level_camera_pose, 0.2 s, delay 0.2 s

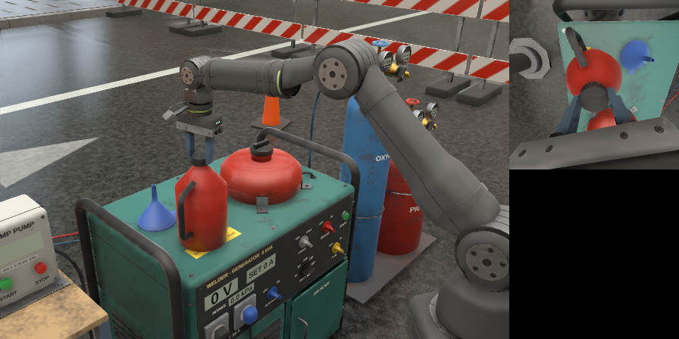R -134 555 1177, -1 100 0, -87 -1 49, 47. Camera 812, 1 45 89, 100 -1 0
R466639544499600500413499549047

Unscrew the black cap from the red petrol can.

R466640544500600501408501461037
